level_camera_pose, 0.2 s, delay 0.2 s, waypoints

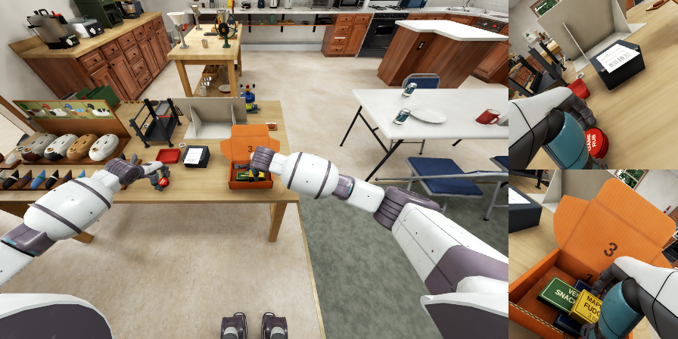R 10 675 543, 0 100 0, -2 0 100, 45, tips 21 23 153, 30 90 154, 5 89 154. L -473 712 519, -1 100 1, 0 1 -100, 67, tips 21 -15 153, 30 -102 155, 6 -102 155. Base. Head 0 50. Camera 1534, 0 77 64, 100 0 0
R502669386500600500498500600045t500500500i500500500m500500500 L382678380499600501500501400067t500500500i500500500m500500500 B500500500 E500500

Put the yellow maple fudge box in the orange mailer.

R503669386500600500499500600049t500498500i500502500m500502500 L382678380499600501500501400054t500495500i500508500m500509500
